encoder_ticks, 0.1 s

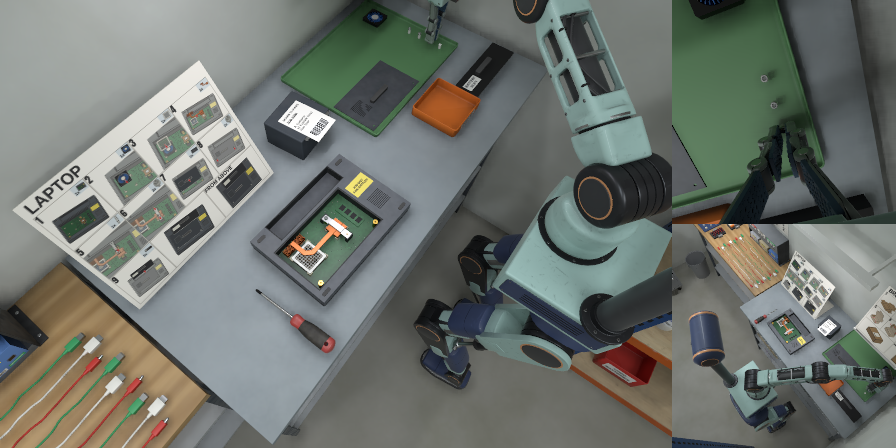R joints 35 65 -2 44 1 71 -34, 583 -400 35, 0 0 -100, -5 -100 0, 7. Torso joints 355. Base. Camera 179 574 884, 27 -36 -89, -79 -61 0
2449,2793,2029,2546,2064,2855,1665,7,355,0,0,2048

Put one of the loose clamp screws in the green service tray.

2449,2794,2029,2545,2064,2855,1665,21,355,0,0,2048
